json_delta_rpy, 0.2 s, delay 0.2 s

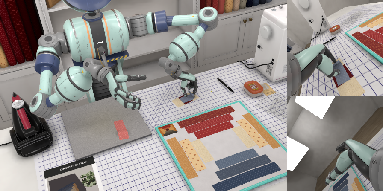R 665 17 394, 49 87 -11, 86 -50 -11, 96, tips 15 -12 123, 21 106 124, 4 106 125, -13 107 122. L 362 369 28, 17 1 -99, -1 -100 -1, 15, tips 15 -26 125, 15 -68 126, 6 -44 74, -10 -40 66. Camera 1525 -243 1106, -74 23 -64, 35 93 -7

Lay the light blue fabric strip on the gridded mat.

{"left": {"position": {"x": -0.4, "y": -1.3, "z": 2.1}, "grip": 0.23}}
